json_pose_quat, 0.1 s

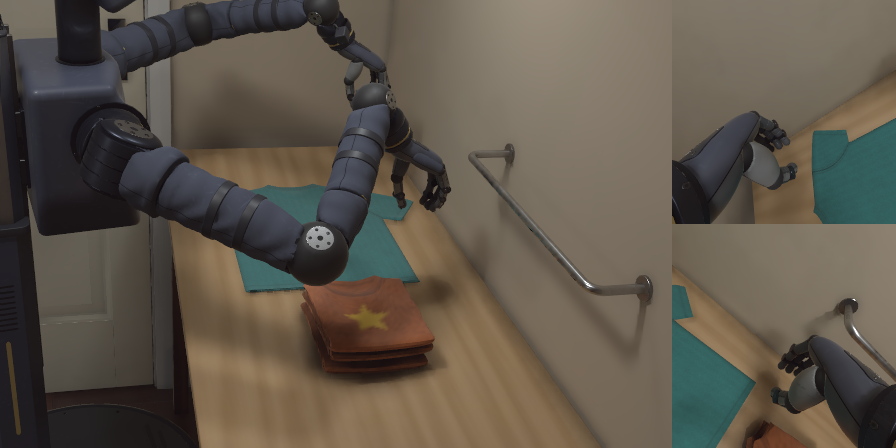R 594 -219 171, 0 0 -100, 100 -7 0, 30, tips 15 25 124, 21 68 125, 4 70 125, -12 71 122, -27 73 109. L 650 129 232, 0 0 -100, -99 15 0, 29, tips 15 -25 124, 21 -68 125, 4 -70 125, -12 -71 122, -28 -73 109. Camera -159 -1481 864, 38 80 -46, 92 -39 7
{"right": {"position": [0.594, -0.219, 0.171], "rotation": [0.001, -0.730, -0.683, 0.001], "gripper": 0.030, "thumb": [0.015, 0.025, 0.124], "index": [0.021, 0.068, 0.125], "middle": [0.004, 0.070, 0.125], "ring": [-0.012, 0.071, 0.122], "little": [-0.027, 0.073, 0.109]}, "left": {"position": [0.650, 0.129, 0.232], "rotation": [0.002, 0.652, -0.759, 0.000], "gripper": 0.029, "thumb": [0.015, -0.025, 0.124], "index": [0.021, -0.068, 0.125], "middle": [0.004, -0.070, 0.125], "ring": [-0.012, -0.071, 0.122], "little": [-0.028, -0.073, 0.109]}}

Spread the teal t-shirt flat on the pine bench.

{"right": {"position": [0.594, -0.216, 0.156], "rotation": [0.001, -0.736, -0.677, 0.001], "gripper": 0.031, "thumb": [0.015, 0.023, 0.124], "index": [0.021, 0.070, 0.126], "ring": [-0.012, 0.072, 0.122]}, "left": {"position": [0.672, 0.115, 0.207], "rotation": [0.002, 0.638, -0.770, 0.000], "gripper": 0.030, "thumb": [0.015, -0.024, 0.125], "index": [0.021, -0.070, 0.126], "ring": [-0.012, -0.072, 0.122], "little": [-0.028, -0.073, 0.110]}}
